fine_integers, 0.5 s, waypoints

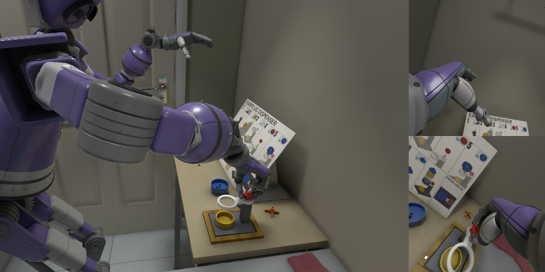R 494 -368 113, 0 0 -100, 99 -14 0, 25, tips 15 25 125, 24 64 126, 6 65 126, -10 40 66. L 563 139 452, 37 -83 -42, -85 -11 -52, 96, tips 15 12 123, 21 -106 124, 4 -106 125, -13 -107 122. Base. Camera 102 -815 532, 43 81 -40, 89 -45 6
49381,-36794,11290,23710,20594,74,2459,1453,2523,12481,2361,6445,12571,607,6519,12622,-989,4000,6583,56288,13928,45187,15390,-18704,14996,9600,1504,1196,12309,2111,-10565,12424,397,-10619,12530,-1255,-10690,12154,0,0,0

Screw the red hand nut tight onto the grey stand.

49453,-36823,11270,30427,7809,50,405,2067,5884,11155,2167,5111,12049,545,4768,11711,-990,4042,6059,56296,13939,45181,15373,-18717,15028,9600,1502,1195,12310,2112,-10563,12425,396,-10616,12531,-1257,-10692,12153,-1,-6,0
